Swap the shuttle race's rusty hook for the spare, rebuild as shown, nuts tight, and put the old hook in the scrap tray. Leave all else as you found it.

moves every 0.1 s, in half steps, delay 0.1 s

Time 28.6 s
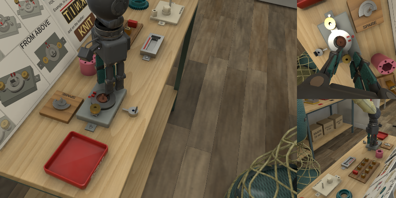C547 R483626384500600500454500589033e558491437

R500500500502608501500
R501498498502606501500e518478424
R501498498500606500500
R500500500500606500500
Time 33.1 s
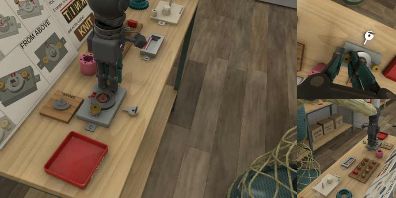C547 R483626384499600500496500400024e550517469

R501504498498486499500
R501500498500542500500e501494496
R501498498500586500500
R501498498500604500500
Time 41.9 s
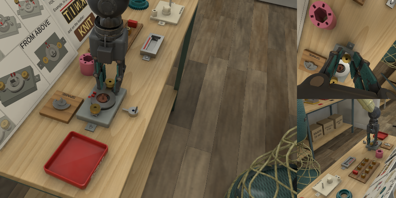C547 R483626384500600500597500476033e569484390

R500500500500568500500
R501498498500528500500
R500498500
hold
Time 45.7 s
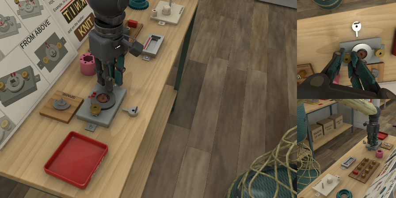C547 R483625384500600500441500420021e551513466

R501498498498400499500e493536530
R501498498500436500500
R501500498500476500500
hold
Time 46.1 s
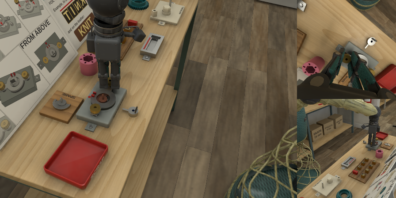C547 R483625384500600500506500400021e550520471

hold
R501494498
R501490498
R501486498
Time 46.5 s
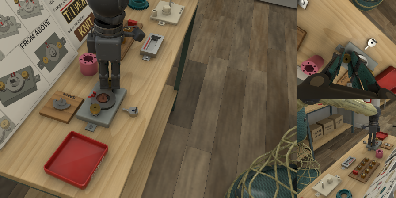C547 R483625384500600500506500400021e550519471

R502482501500504500500
R503480510500526500500
R506480522500552500500
R510486534500576500500e523474516
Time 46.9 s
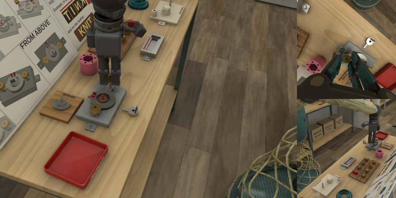C547 R483621384500600500497500400021e551517472

R514494545500594500500e526472519
R516502553501602498500e530468520
R516504556503600500500e531468515
R517514552503600500500e527470507
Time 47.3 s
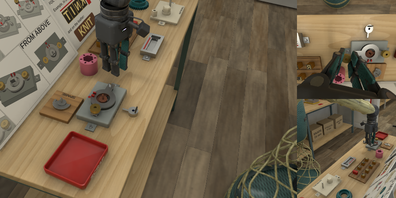C547 R486620396500600500428500430021e559509477

R513526544502602501500e518472496
R508536530502602501500
R505536516500598500500
R504534508501580498500
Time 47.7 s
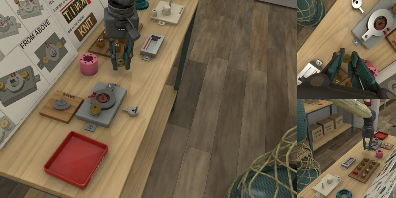C547 R489625404500600500400500491021e562504475

R502528504503556500500e492490470
R500524500502530501500
R500520500500510500500
R500514500
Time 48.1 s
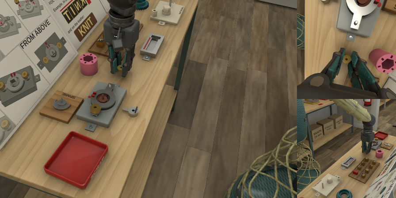C547 R489632405500600500406500535021e560502468

R501508498499500502514
hold
hold
hold
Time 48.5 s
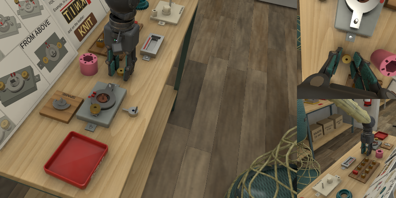C547 R489634405500600500407500536035e559502468

R500500500
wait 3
R501494498
R501488498
R501482498
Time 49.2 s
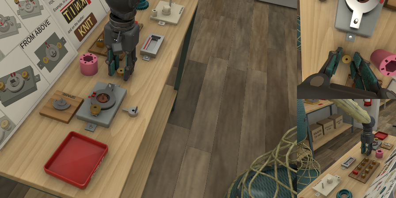C547 R489634405500600500407500536035e560502468

R500476500501504498500
R500470497501528498500
R499466494500556500500
R496462482500580500500e515456452
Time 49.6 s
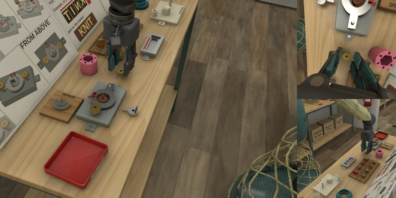C547 R489628405500600500413500550035e563497465

R494462471502598501500e513452431
R487468456502606501500
R484476447500608500500
R482486440501608498500
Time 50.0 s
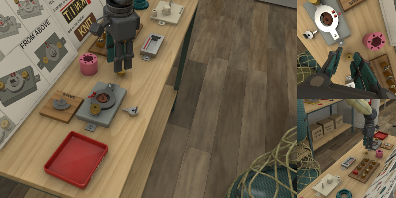C547 R487621399500600500461500592035e564489452

R482494437500608500500e498478380
R483498435502608501500e500484381
R483500438502606501500
R483500438500608500500
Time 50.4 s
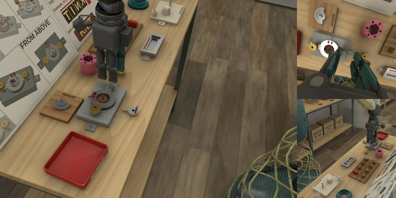C547 R483620385500600500542500591035e564483426

R482500437500608500500
R482498440500608503500e513508383
R485500442500608503500e516512390
R488500449500608500500
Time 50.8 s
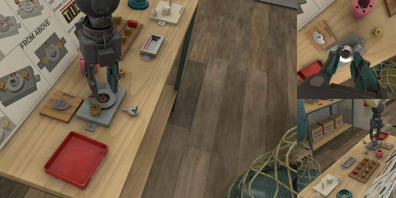C547 R479620370500600500598500520035e567485393

R489504457500604500500
R491512469502584501500
R494518481502560501500
R499524492499530502500
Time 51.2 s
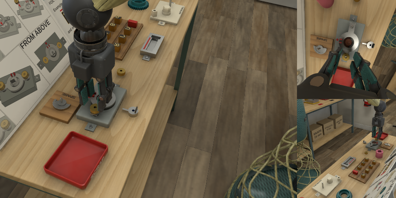C547 R476621362501600501588500452035e569490374

R500524500499510502500
R502518501
R501512498500498500465
R501506498
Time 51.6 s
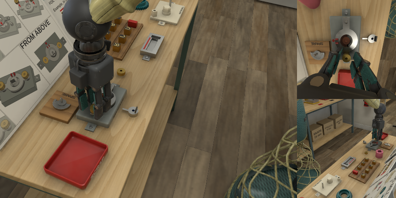C547 R476626361500600500583500444034e568492373

hold
hold
hold
hold
R501500498500454500500e487494538
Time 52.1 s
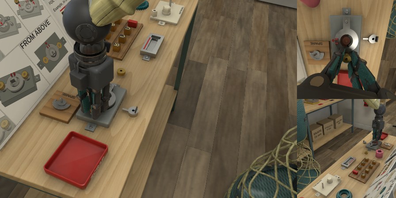C547 R476626361500600500583500444021e568492373

R501500498500408500500
R501500498498392499500
R501500498498390499500
R501500498498390499500
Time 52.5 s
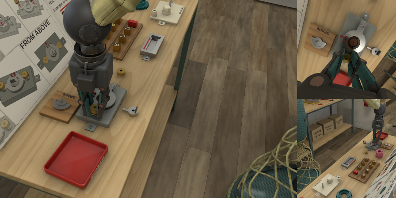C547 R476626361499600501600501496021e565490383

R501500498498390496500e469506586
R501500498498390496500
R501500498498392496500
R501502498498392499500e470518582
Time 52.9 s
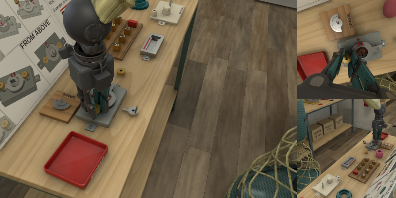C547 R476626361500600501569500572021e559491400

R501502498498392499500
R501502498498392499500
R501502498498392499500
R501502498500390497500e472536576
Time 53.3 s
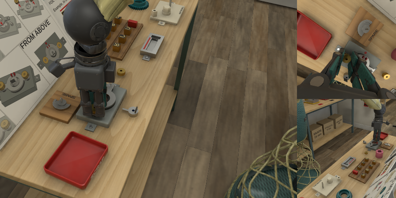C547 R476626361499600501483499599021e553496419

R501502498500392497500
R501502498498392496500
R501502498497390498500
R501502498497392498500e478544561
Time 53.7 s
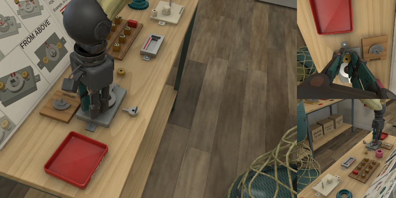C547 R476626361500600501421499562021e549502430

R501502498498392499500
R502502497498392499500e481546550
R502502497500392497500
R502502497500390497500
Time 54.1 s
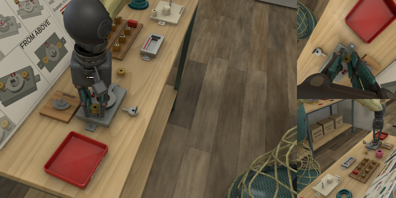C547 R476626361499600501401499484021e545511441

R502502497498390496500e485544538
R502502497498394496500
R501502498498396499500e488540531
R502502497498396499500
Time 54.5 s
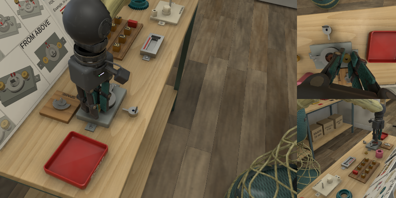C547 R476626361500600501445500416021e542519448

R502502497498398499512
R502502497498434499500e492526514
R502502497498480499500
R500502500498536499500
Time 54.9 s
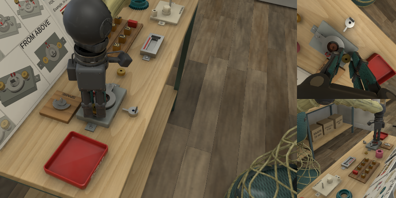C547 R476626361500600500511500401033e540526453

R500498500500580500500
R503498500500600500500e508470479
R501498498500606500500
R500500500500608500500e508468471
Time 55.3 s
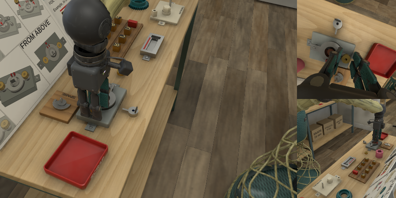C547 R476626361500600500462500407033e541521450

R500498500502608501500
R503498500503606500500e512464467
R501498498500608500500
R500500500500608500500
